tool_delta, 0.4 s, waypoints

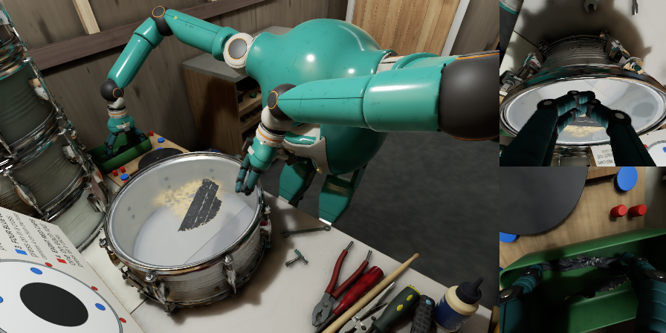R -508 592 851, -10 99 -8, -75 -12 -64, 120, tips 0 -69 145, 12 64 147, -12 71 146. L -50 464 478, -43 90 -7, 2 -7 -100, 0, tips 0 -5 139, 12 9 138, -12 2 143. Base. Camera 1378, -5 64 77, 100 7 0

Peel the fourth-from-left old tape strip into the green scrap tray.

R500506503494500501506t500491499i500509499m500504500 L509501515501502499500t500510507i500488508m500494503 B500500500
